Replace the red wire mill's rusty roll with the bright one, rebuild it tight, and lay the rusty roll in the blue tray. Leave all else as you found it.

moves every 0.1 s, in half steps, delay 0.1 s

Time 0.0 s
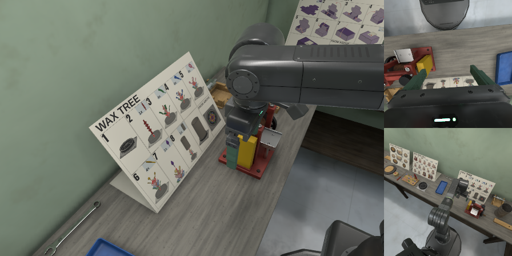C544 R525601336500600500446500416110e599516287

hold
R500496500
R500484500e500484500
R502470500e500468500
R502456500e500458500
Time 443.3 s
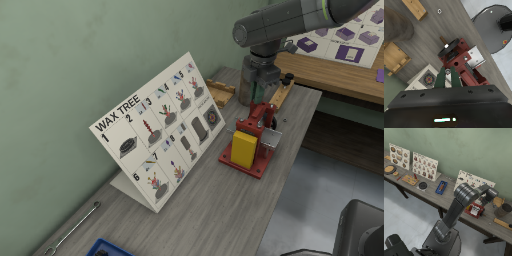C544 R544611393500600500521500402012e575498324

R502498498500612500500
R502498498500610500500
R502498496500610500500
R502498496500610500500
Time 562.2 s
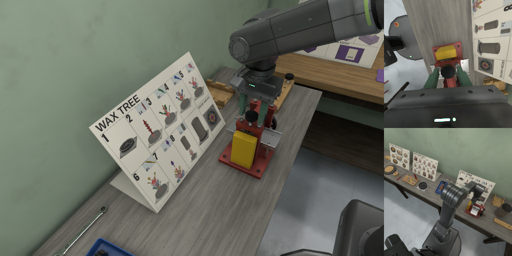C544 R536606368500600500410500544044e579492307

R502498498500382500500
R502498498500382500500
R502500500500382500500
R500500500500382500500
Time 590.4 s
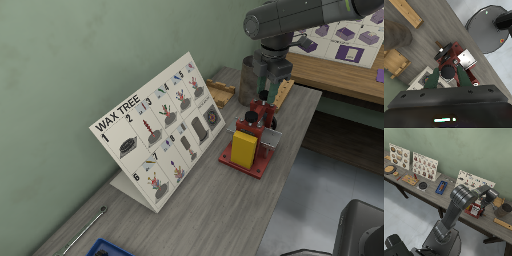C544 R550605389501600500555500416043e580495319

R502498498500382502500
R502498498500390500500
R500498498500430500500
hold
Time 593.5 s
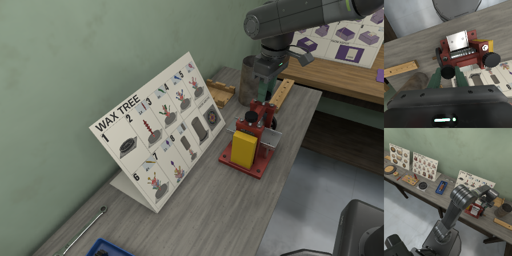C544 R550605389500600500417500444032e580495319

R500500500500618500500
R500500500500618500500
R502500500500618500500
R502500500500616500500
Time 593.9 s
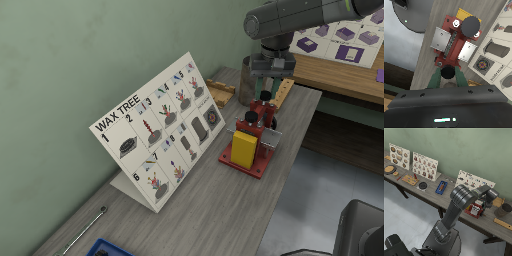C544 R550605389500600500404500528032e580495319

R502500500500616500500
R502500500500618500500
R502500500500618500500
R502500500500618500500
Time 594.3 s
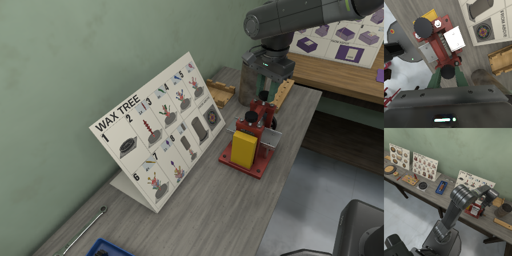C544 R550605389500600500459500591032e580495319

R502500498500618500500
R502500498500618500500
R502500498500618500500
R502500498500592500500
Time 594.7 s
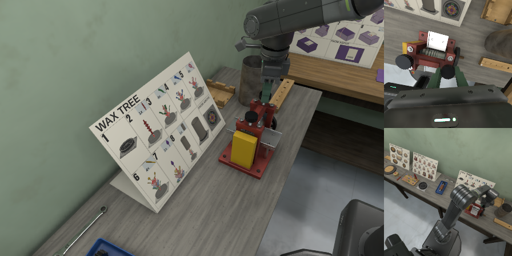C544 R550605389500600500544500590032e580495319

R502500498500546500500
hold
hold
R502500498500500500511
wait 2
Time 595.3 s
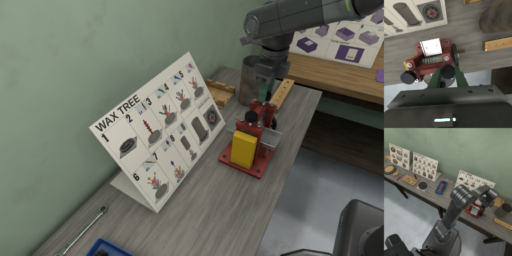C544 R550605389500600500561500579032e580495319

hold
hold
hold
R500498498500492500500
R500498498500452500500
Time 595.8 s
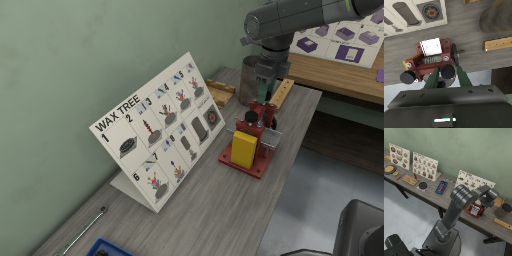C544 R550606389500600500561500579043e580495319

R500498498500408500500
R500498498500386500500
R502498498500382500500
R502500498500382502500
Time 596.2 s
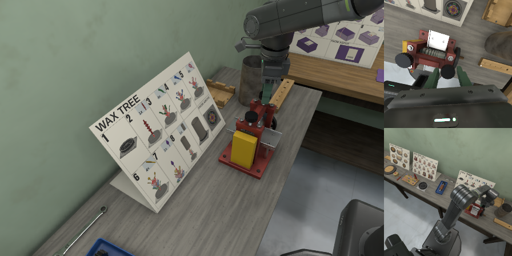C544 R550606389500600500498500600043e580495319

R502500498500382502500
R500498498500382500500
R500498498500382500500
R500498498500382500500
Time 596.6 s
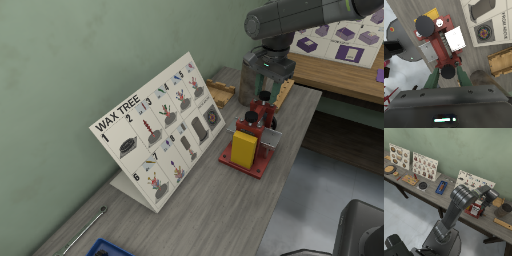C544 R550606389500600500422500563043e580495319

R502498498500384500500
R502498498500384500500
R502500498500382500500
R500500498500382500500
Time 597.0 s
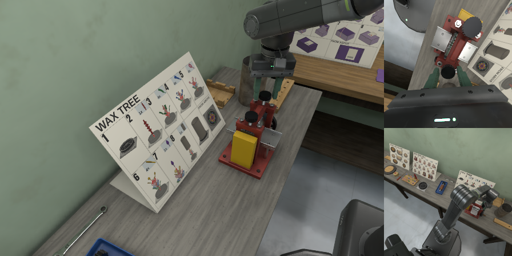C544 R550606389500600499400500492043e580495319

R500498498500382500500
R500498498500382500500
R502498498502382500500
R502500498502382500500
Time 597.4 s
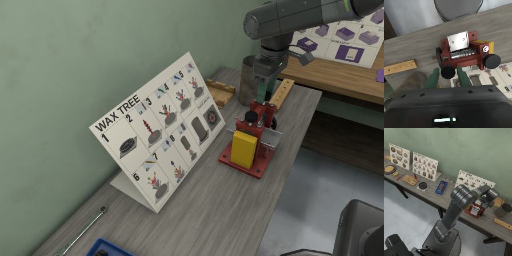C544 R550606389501600500452500412043e580495319

R500498498500384500500
R500498500500384500500
R500498500500382500500
R502500498500382500500
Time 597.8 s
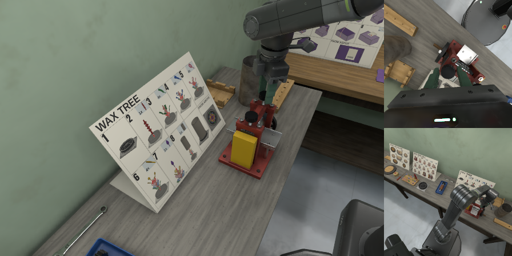C544 R550606390500600500536500407043e580495319

R502500496500382500500
R500498498500382500500
R500498498500390500500
R500498498500432500500
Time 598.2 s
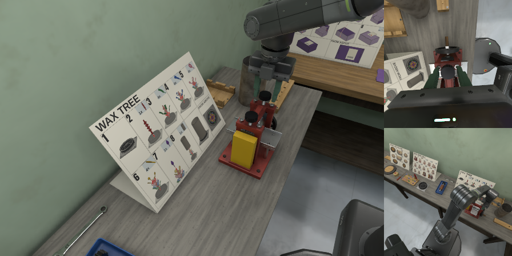C544 R550606390500600500594500467043e580495319

R502498498500476500500
hold
hold
R500500498
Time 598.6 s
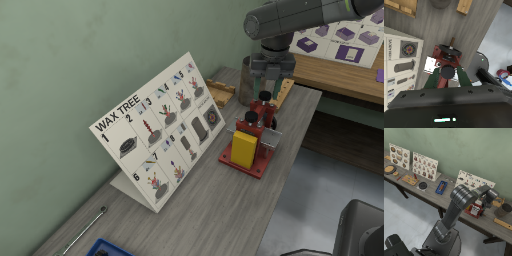C544 R550606389500600500599500486043e580495319

hold
hold
R500500498
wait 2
R502500498
hold
R502500498500498500480
R500498498
hold
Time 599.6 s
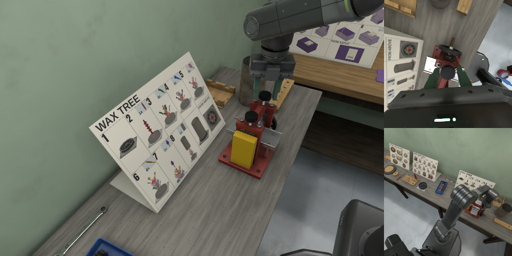C544 R550606389500600500599500487043e580495319

hold
hold
hold
R500498498500526500500
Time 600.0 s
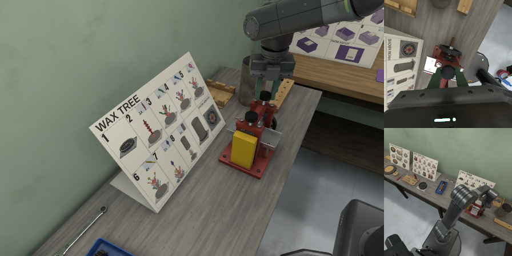C544 R550606389500600500599500487033e580495319

R500498498502574500500
R500498498502606500500
R500498498500616500500
R500498498500618500500
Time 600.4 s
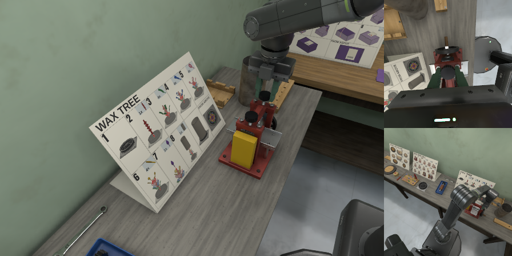C544 R550606389500600500569500428033e580495319

R500498498502618500500
R500498498502618500500
R500498498500618500500
R500498500500618500500
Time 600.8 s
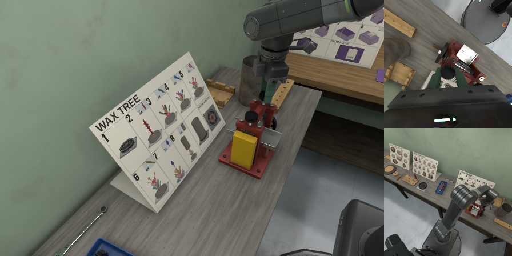C544 R550606389500600500489500401033e580495319

R500498500500616500500
R500498500500616500500
R500498500500618500500
R500498500500618500500
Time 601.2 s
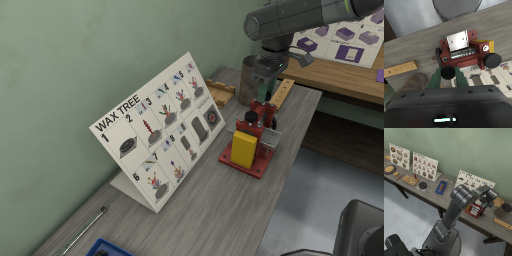C544 R550606389500600500424500435033e580495319

R500498500500618500500
R500498500500618500500
R500498500500618500500
R500498500500618500500
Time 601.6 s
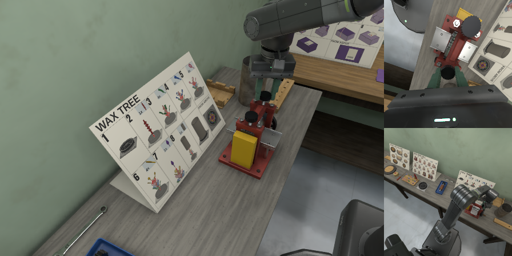C544 R550606389500600500404500528033e580495319

R502498500500618500500
R502498500500618500500
R502498500500618500500
R502498500500618500500
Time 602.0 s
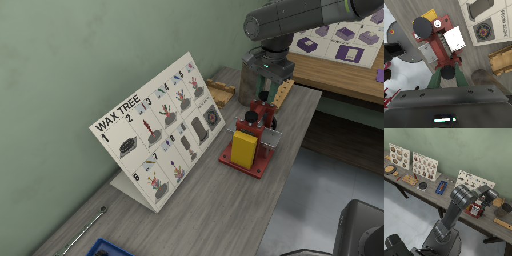C544 R550606389500600500460500591033e580495319

R502498500500618500500
R502498500500618500500
R502498500500618500500
R502498498500590500500
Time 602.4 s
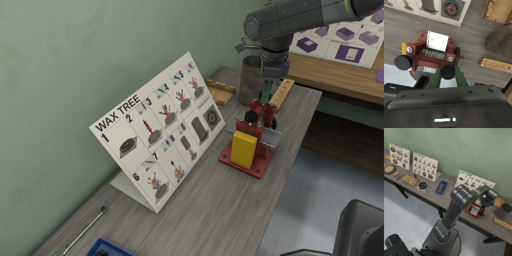C544 R550606389500600500544500590033e580495319

R502498498500544500500
hold
R502498498500502500500
hold
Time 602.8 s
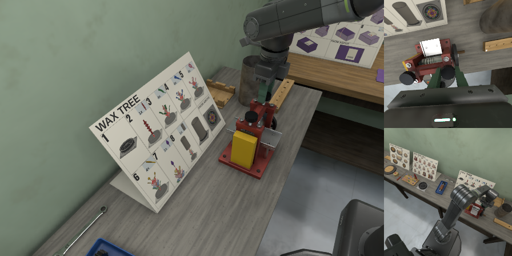C544 R550606389500600500561500579033e580495319

hold
R502498498500500500511
hold
hold
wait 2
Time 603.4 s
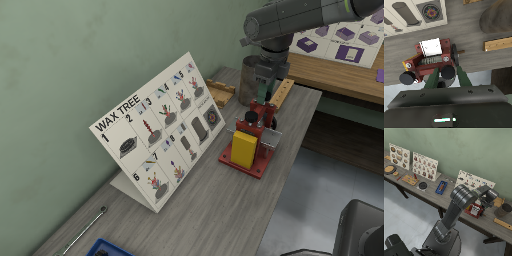C544 R550606389500600500561500579044e580495319

hold
R500500498500474500500
R500500498500428500500
R500498498500394500500
R502498498500384500500
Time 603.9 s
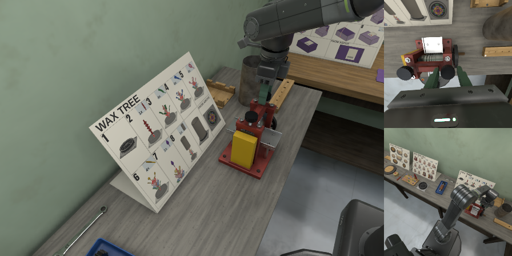C544 R550606389500600500531500595044e580495319

R502498498500382500500
R502498498500382500500
R500498498500382500500
R500500498500382500500
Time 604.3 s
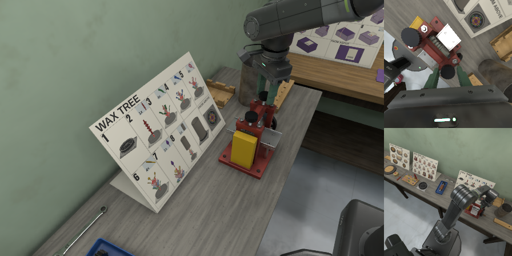C544 R550606389500600500447500585044e580495319

R500500498500382500500
R502498498500382500500
R502498498500382500500
R502498498500384500500
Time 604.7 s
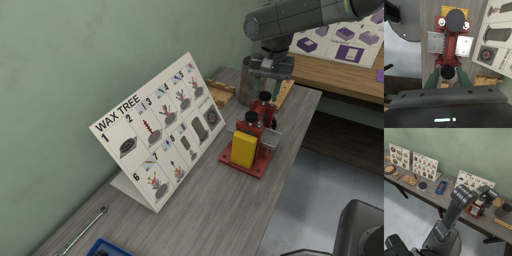C544 R550606389500600500401500513044e580495319

R500500498500384500500
R500498498500382500500
R500498498500382498500
R502498498500382500500
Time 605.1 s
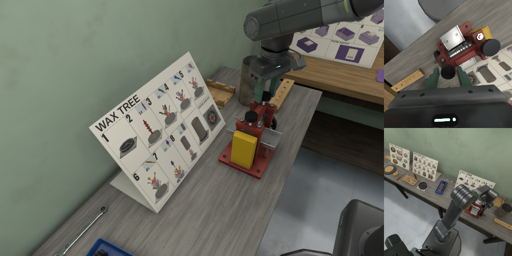C544 R550606389500600500426500433044e580495320

R502500498500382500500
R502498498500382500500
R500498498500382500500
R500498498500384500500
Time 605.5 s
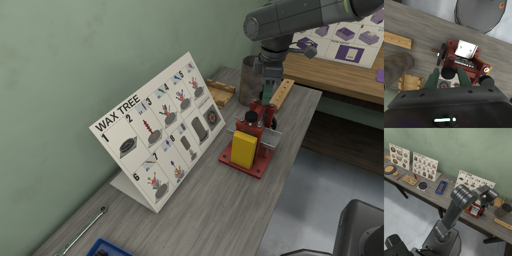C544 R550606389500600500504500400044e580495320

R500500498502384500500
R500500498502382500500
R502498498500382500500
R502498498500382500500
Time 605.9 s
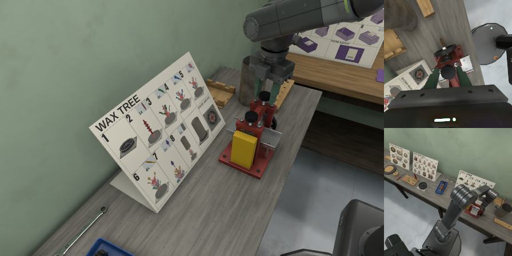C544 R550606389500600501572500431044e580495319

R500498498500408500500
R500498498500456500500
R500498498500488500500
hold
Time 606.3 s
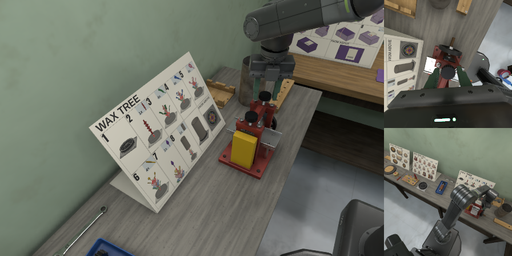C544 R550606389500600500599500487044e580495319

hold
R502500498500502500480
hold
hold
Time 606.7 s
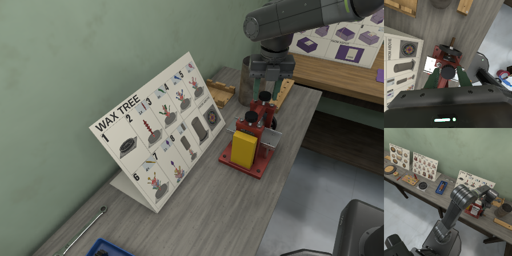C544 R550606389500600500599500487044e580495319

hold
hold
hold
R500498498500526500500
R500498498500572500500
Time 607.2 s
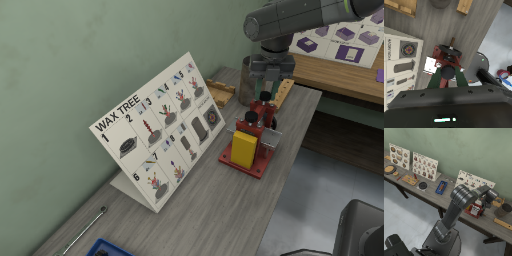C544 R550606389500600500599500485033e580495319

R500498498500604500500
R500498498500616500500
R500498498502618500500
R500498498502618500500
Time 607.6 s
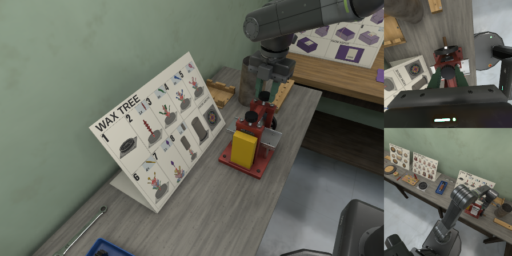C544 R550606389500600500561500421033e580495319

R500498498500618500500
R500498500500618500500
R500498500502618500500
R500498500502618500500
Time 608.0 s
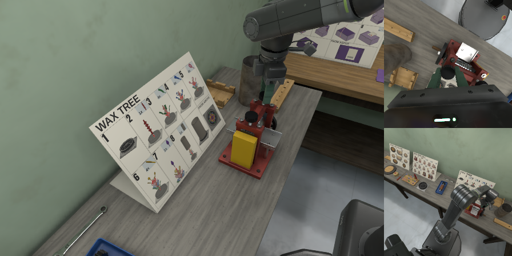C544 R550606389500600500479500402033e580495320

R500498500500618500500
R500498500500618500500
R500498500500618500500
R500498500500618500500
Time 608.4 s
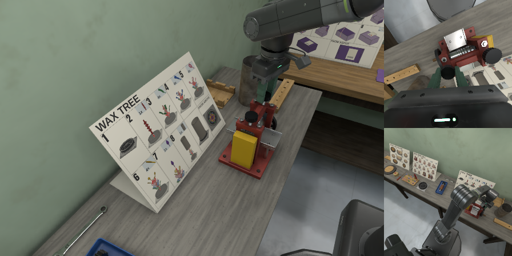C544 R550606389500600499411500454033e580495320

R500498500500616500500
R500498500500616500500
R500498500500618500500
R502498500500618500500
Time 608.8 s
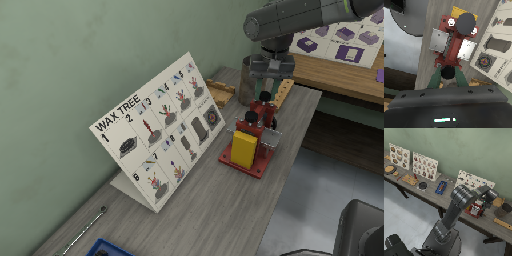C544 R550607389500600500407500538033e580495320

R502498500500618500500
R502498500500618500500
R502498500500618500500
R502498500500618500500
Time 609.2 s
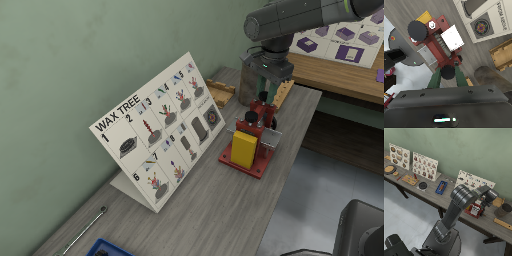C544 R550607389499600500459500591033e580495320

R502498500500618500500
R502498500500618500500
R502498498500592500500
R502498498500544500500
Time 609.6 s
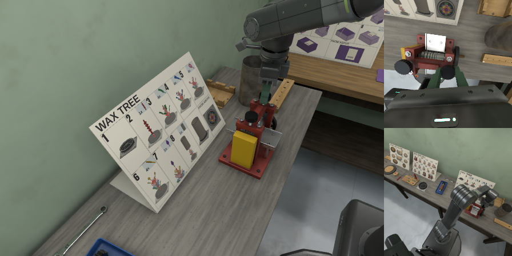C544 R550607389500600500552500585033e580495319

R502498498500512500500
hold
hold
R502498498500500500511
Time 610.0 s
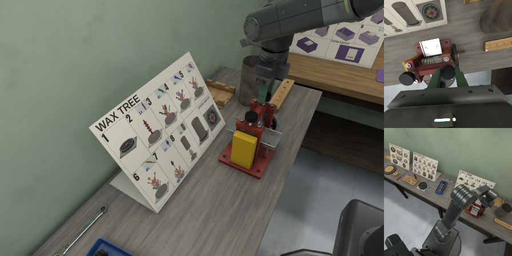C544 R550607389500600500561500579032e580495319

hold
hold
hold
hold
hold
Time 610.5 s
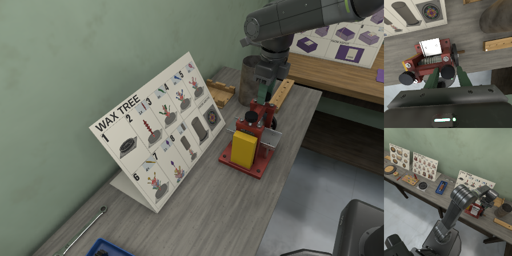C544 R550607389500600500561500579043e580495319

R500500498500474500500
R500500498500428500500
R500498498500396500500
R500498498500386500500
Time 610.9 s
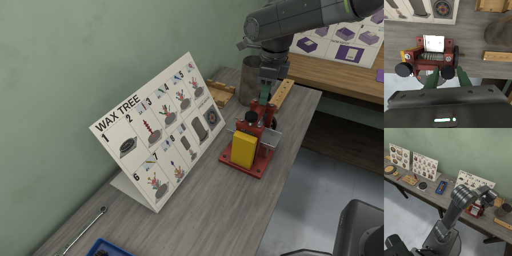C544 R550607389500600500531500595044e580495320

R502498498500384500500
R502498498500384500500
R502498498500386500500
R500498498500386500500
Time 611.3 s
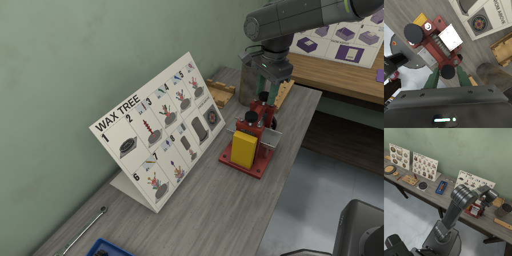C544 R550607389500600500440500580044e580495320

R500500498500384500500
R500500498500384500500
R502498498500384500500
R502498498500384500500
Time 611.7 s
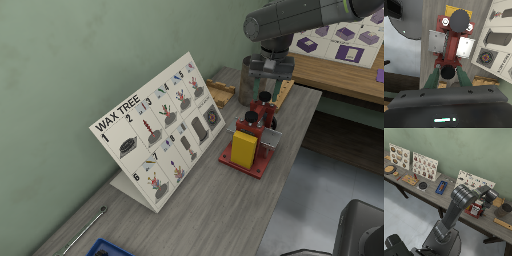C544 R550607389500600500400500506044e580495320

R502498498500386500500
R500498498500386500500
R500498498500384500500
R500500498500384500500
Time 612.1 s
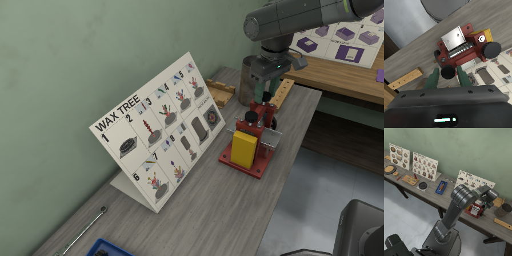C544 R550607389500600500430500429044e580495320

R502500498500384500500
R502498498502384500500
R502498498502384500500
R500498498500386500500
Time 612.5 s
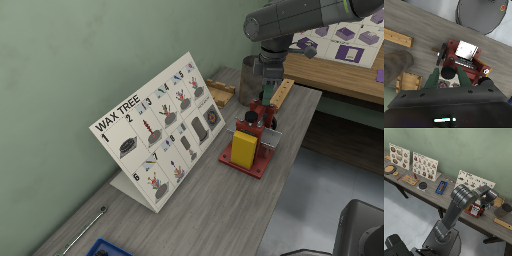C544 R550607389500600500508500400044e580495319

R500500498500386500500
R500498498500384500500
R500498498500410500500
R500498498500456500500
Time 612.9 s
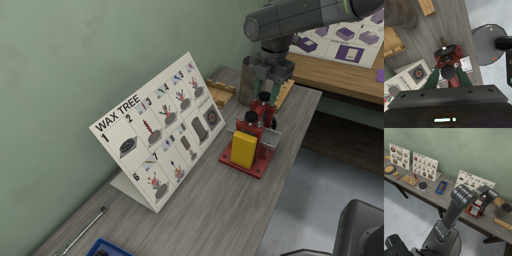C544 R550607389500600500576500435044e580495320

hold
hold
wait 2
R502498498
hold
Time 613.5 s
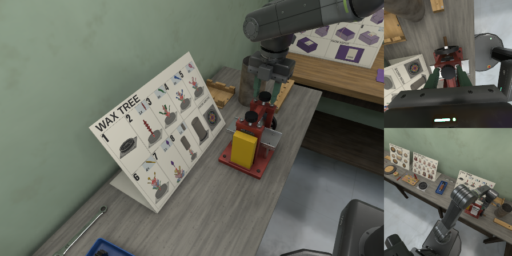C544 R550606389500600500579500439043e580495320

hold
hold
R502498498502500500460
R502498498502500500460
R500498498500500500460
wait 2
